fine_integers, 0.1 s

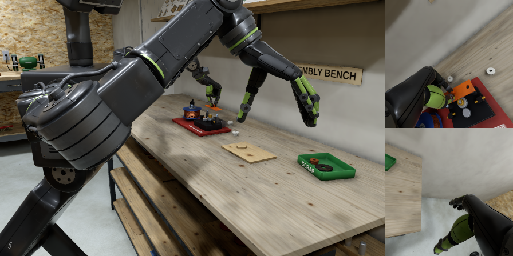R 500 -247 293, 0 0 -100, 100 0 0, 96, tips 15 -12 123, 21 106 124, 4 106 125, -13 107 122, -28 104 102. L 329 666 128, 0 1 -100, -83 -56 -1, 0, tips 15 -38 124, 16 -53 126, 7 -45 63, -10 -42 56, -22 -42 51. Base. Camera 428 -825 435, -13 95 -27, 99 13 -1
49986,-24712,29346,-22208,-22199,18,9600,1501,-1205,12306,2109,10565,12424,398,10633,12532,-1251,10669,12162,-2812,10436,10222,32920,66603,12754,-27641,14753,46,0,1467,-3850,12438,1634,-5348,12554,654,-4463,6260,-986,-4226,5580,-2203,-4170,5096,0,0,0

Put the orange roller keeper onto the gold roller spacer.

49970,-24682,29359,-22207,-22197,16,9600,1492,-1200,12307,2112,10562,12425,393,10631,12533,-1256,10666,12164,-2816,10434,10224,32378,66672,11813,-27678,14805,64,0,1715,-5856,11647,2013,-3400,11667,653,-4459,6241,-993,-4242,5549,-2137,-4086,5165,11,-10,1
